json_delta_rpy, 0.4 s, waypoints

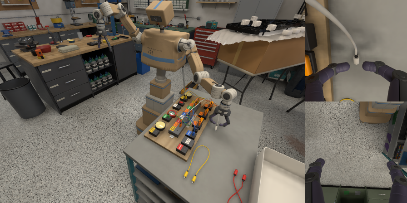R 430 -290 1224, 2 0 -100, 0 100 0, 126, tips 0 -74 146, 0 74 147. L 361 693 867, 9 1 -100, -16 99 0, 23, tips 0 20 130, 0 -20 131. Base. Camera 1141 713 1551, -65 -47 -60, -59 81 0

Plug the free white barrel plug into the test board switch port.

{"right": {"position": {"x": -0.2, "y": 0.1, "z": 0.1}, "index": {"index_x": 0.0, "index_y": -0.1, "index_z": 0.0}}, "left": {"position": {"x": 0.9, "y": 0.7, "z": -26.3}, "rotation": {"roll": 0.1, "pitch": 0.3, "yaw": -0.2}, "thumb": {"thumb_x": 0.0, "thumb_y": 0.1, "thumb_z": 0.0}, "index": {"index_x": 0.0, "index_y": 0.2, "index_z": -0.1}}, "base": {"forward": -0.1, "left": 0.1, "turn_left": 0.0}}
